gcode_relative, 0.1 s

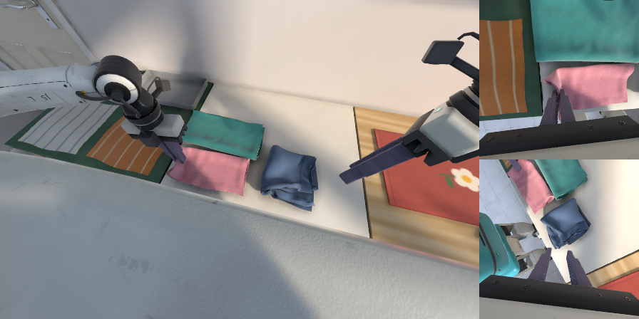R 333 -179 971, -9 29 -95, 75 -61 -26, 39. L 330 259 846, 0 -8 -100, 11 -99 8, 7. Base. Head 14 60. Camera 134 17 1275, 48 12 -87, 25 -97 0

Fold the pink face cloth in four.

T2 G91 G1 X0.6 Y-9.4 Z10.6 A1.3 B0.3 C0.0 S7.4
